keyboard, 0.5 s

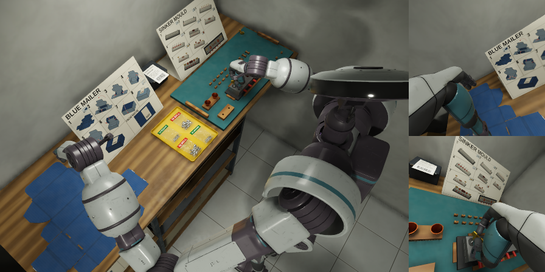R 192 1246 1116, -1 100 3, -36 -3 93, 2, tips 25 41 133, 27 72 135, 9 56 79. L -410 1077 554, 0 100 0, 86 0 -52, 119, tips 21 13 152, 30 -130 154, 6 -130 154. Base. Camera 1342, 3 84 54, 100 -3 0

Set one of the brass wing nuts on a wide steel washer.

R> f2 s2 j1 x2
